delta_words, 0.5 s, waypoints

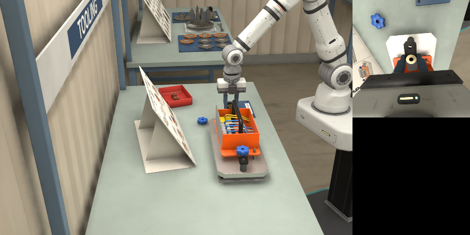R 202 777 1541, 0 100 0, 100 0 3, 30. Camera 905, -1 47 88, 100 3 0

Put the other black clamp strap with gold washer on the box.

R down 11 tipaway 0 close 29
